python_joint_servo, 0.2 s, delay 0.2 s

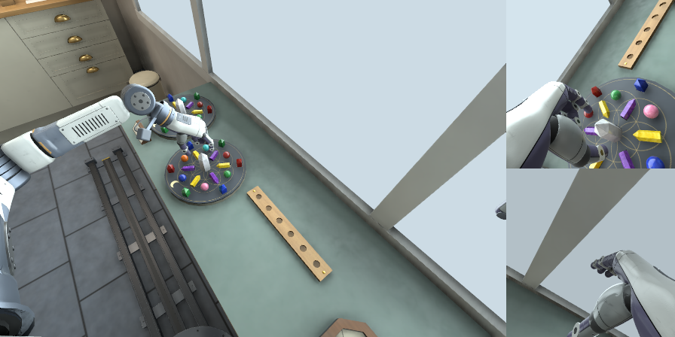R joints 93 20 -65 84 57 -97 54, 641 -63 395, 0 0 -100, 100 0 0, 96, tips 15 -12 123, 21 106 124, 4 106 125, -13 107 122, -28 104 102. L joints -30 61 32 103 88 -61 -37, 418 495 104, 4 -2 -100, -87 49 -5, 36, tips 15 -11 125, 15 -81 125, 6 -44 70, -10 -41 60, -22 -40 55. Torso joints 719. Camera 276 11 632, 35 49 -79, 81 -59 -1
right.servo_j([1.631, 0.358, -1.134, 1.463, 1.003, -1.691, 0.949])
right.gripper.move(0.096)
right.move_thumb(0.015, -0.012, 0.123)
right.move_index(0.021, 0.106, 0.124)
right.move_middle(0.004, 0.106, 0.125)
right.move_ring(-0.013, 0.107, 0.122)
right.move_little(-0.028, 0.104, 0.102)
left.servo_j([-0.523, 1.064, 0.565, 1.804, 1.532, -1.071, -0.645])
left.gripper.move(0.036)
left.move_thumb(0.015, -0.011, 0.125)
left.move_index(0.015, -0.081, 0.125)
left.move_middle(0.006, -0.044, 0.070)
left.move_ring(-0.010, -0.041, 0.060)
left.move_little(-0.022, -0.040, 0.055)
torso.move(0.719)

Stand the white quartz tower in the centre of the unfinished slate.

right.servo_j([1.631, 0.356, -1.135, 1.461, 1.003, -1.691, 0.948])
left.servo_j([-0.650, 1.009, 0.988, 1.848, 1.581, -1.377, -0.623])
left.move_index(0.015, -0.082, 0.125)
left.move_middle(0.006, -0.043, 0.074)
left.move_ring(-0.010, -0.041, 0.064)
left.move_little(-0.021, -0.039, 0.058)
